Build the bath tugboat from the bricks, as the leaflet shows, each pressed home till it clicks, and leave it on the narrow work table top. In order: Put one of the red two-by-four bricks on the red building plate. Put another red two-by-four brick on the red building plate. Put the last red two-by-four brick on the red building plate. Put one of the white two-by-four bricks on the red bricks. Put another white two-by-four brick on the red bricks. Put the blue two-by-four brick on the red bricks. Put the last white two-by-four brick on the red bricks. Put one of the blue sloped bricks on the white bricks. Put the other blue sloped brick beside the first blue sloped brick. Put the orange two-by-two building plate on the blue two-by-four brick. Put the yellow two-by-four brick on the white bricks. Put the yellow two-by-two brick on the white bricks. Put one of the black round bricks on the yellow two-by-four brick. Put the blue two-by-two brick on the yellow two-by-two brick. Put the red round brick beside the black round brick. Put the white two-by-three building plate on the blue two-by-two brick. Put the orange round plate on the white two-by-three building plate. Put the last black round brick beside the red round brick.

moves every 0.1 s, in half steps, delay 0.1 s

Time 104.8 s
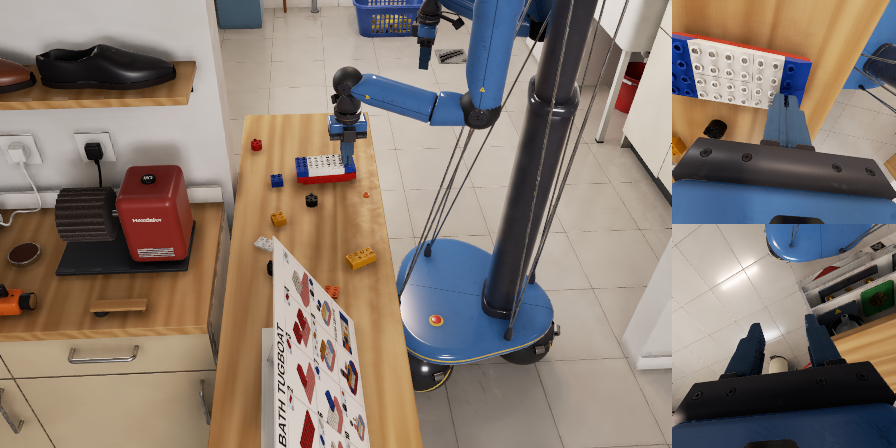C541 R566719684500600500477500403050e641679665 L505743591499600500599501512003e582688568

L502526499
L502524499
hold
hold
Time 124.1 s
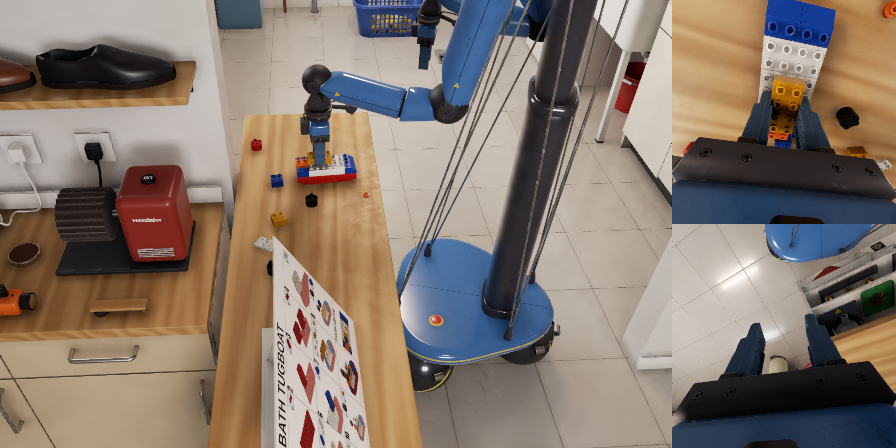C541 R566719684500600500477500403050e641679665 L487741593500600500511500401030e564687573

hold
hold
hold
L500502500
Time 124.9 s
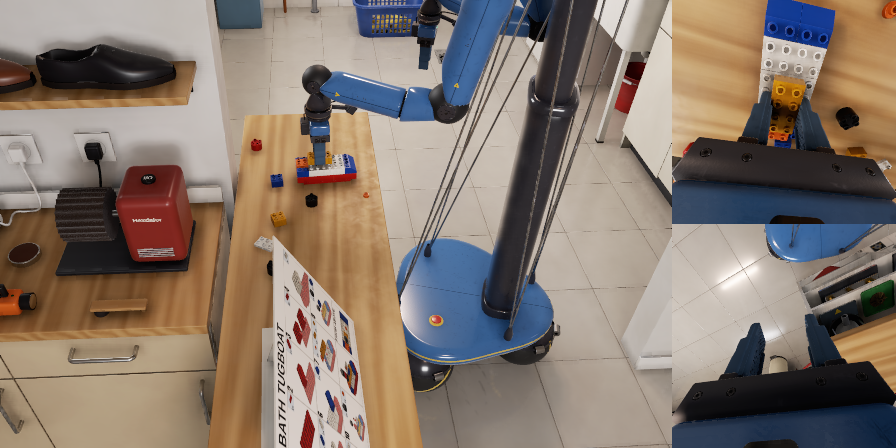C541 R566719684500600500477500403050e641679665 L487742593500600500511500401030e564687573

L500516500
L500524500
L500530500
L502516499
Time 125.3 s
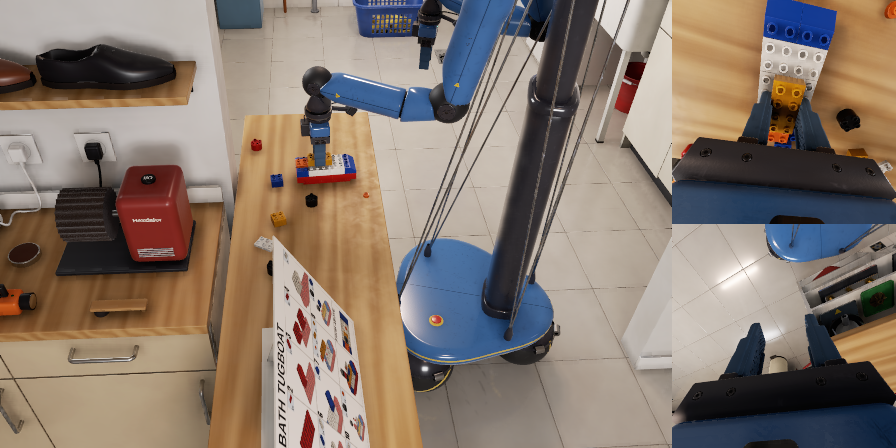C541 R566719684500600500477500403050e641679665 L487743593499600500511500401030e564687573

L502504499
L502502499
hold
L502500499
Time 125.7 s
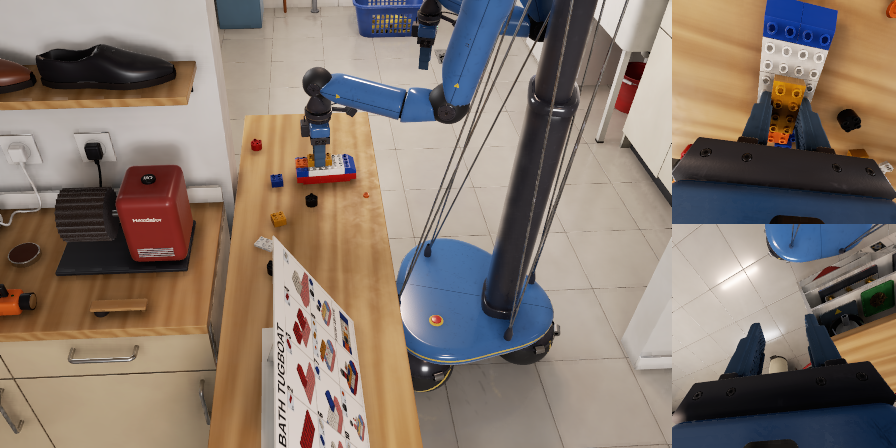C541 R566720684500600500477500403050e641679665 L487743593500600500511500401030e565687573

hold
hold
hold
L500500500500500500513
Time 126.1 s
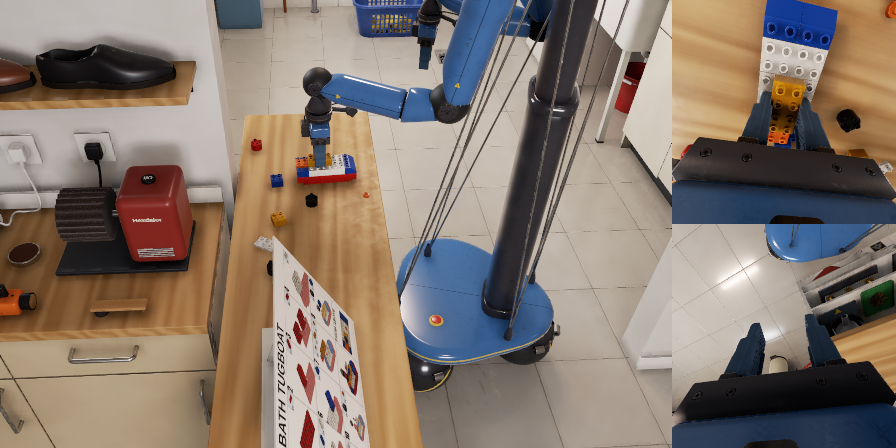C541 R566719684500600500477500403050e641679665 L487743593500600500511500401030e565687573

hold
hold
hold
L500498500
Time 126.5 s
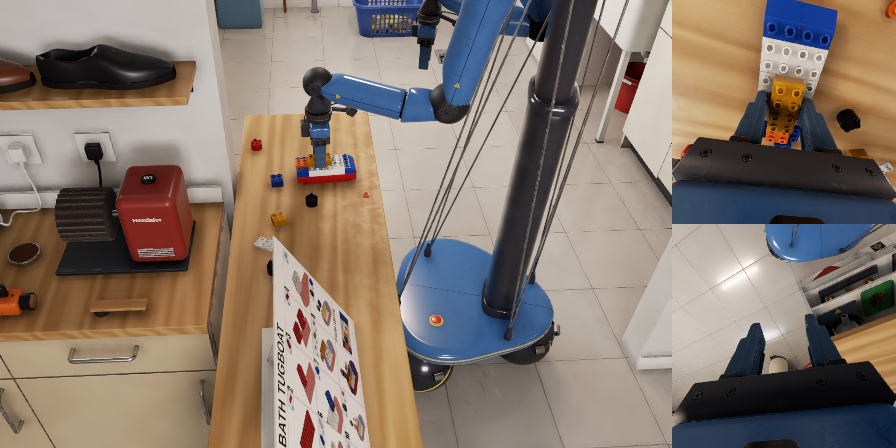C541 R566719684500600500477500403050e641679665 L487743593500600500511500401043e565687573

L500486500
L498470501
L498454501
L497448492499498498506
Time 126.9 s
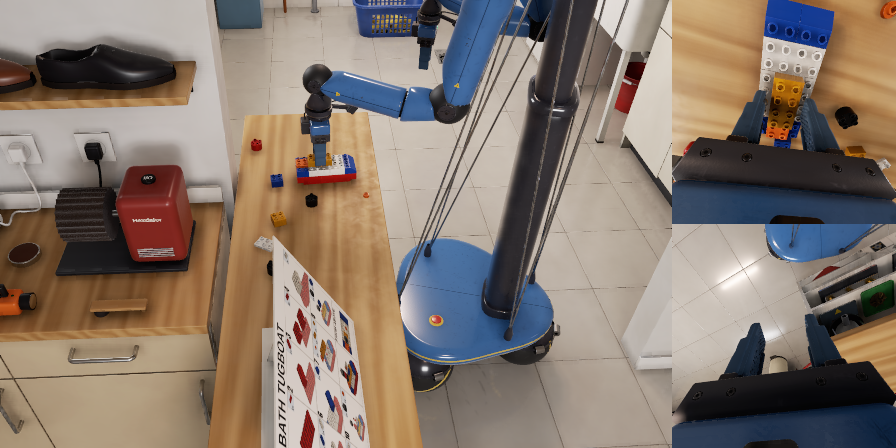C541 R566719684500600500477500403050e641679665 L487739593500600500511500401043e564687573

L483458466500494497500
L464472437502490499500
L455492417500488500500
L452510406500486500500
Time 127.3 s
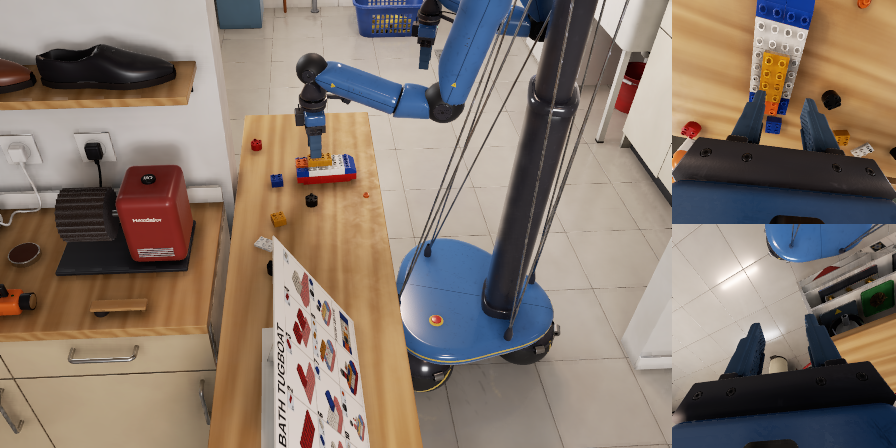C541 R566719684500600500477500403050e641679665 L482730583500600501517501401049e558686572

L455522404500486500500
L458528404498486501500
L455528407498484501500
L451528409498484501500
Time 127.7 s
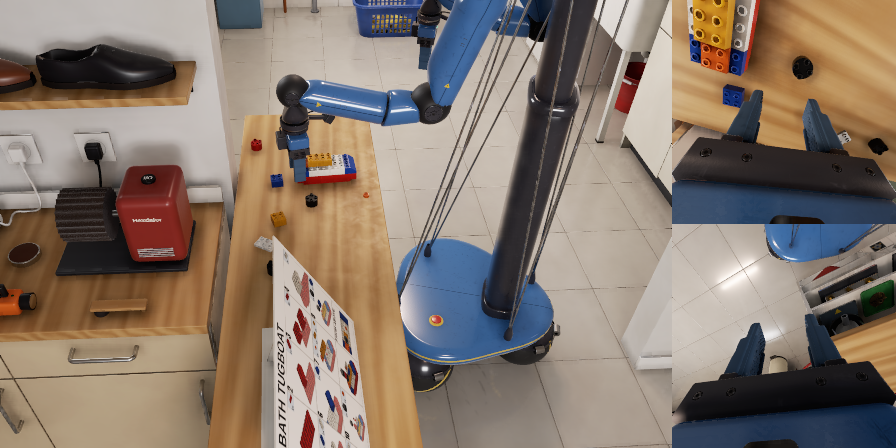C541 R566719684500600500477500403050e641679664 L472736562500600501527501404049e549683567

L454534420498486501500
L460538435498490501500
L476536463498494501500
L492530489
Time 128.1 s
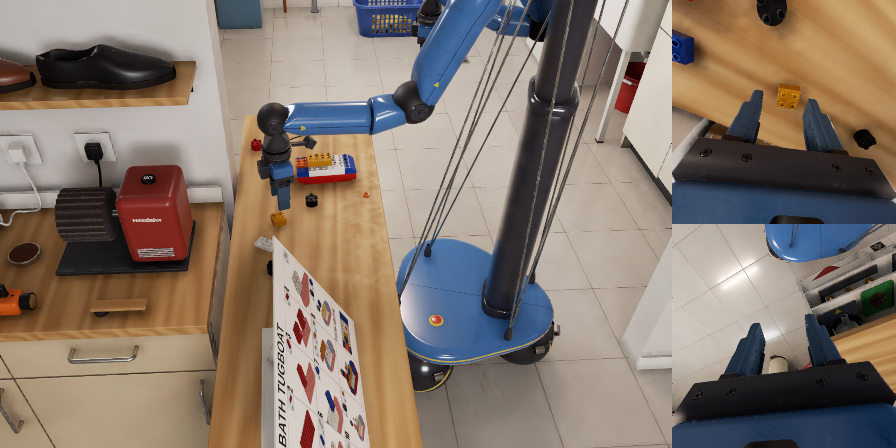C541 R566719684500600500477500403050e641679664 L462743546500600501536500407049e540679562

L500518500
hold
hold
hold
